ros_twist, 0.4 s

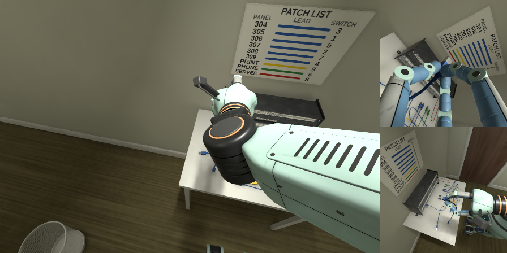R 413 187 472, 94 0 -34, 16 -87 47, 5, tips 0 -13 146, 3 2 142, -11 10 146. Base. Camera 47 226 758, 61 13 -78, 21 -98 0

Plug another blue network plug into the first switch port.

twist: {linear: {x: 0.081, y: -0.024, z: -0.167}, angular: {x: 0.00, y: 0.26, z: 0.00}}
gripper: {position: 0.000}
thumb: {thumb_x: 0.000, thumb_y: -0.002, thumb_z: 0.000}
index: {index_x: 0.000, index_y: 0.000, index_z: 0.000}
middle: {middle_x: -0.002, middle_y: 0.002, middle_z: 0.002}
cmd_vel: {linear: {x: 0.000, y: 0.000}, angular: {z: 0.000}}
